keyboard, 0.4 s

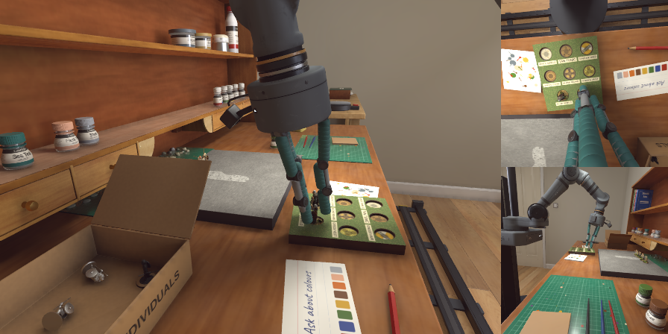R 88 202 400, 23 97 6, 38 -3 -92, 23. Base. Camera 245, -1 32 95, 100 2 0

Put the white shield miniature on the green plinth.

> a3 r14 s1
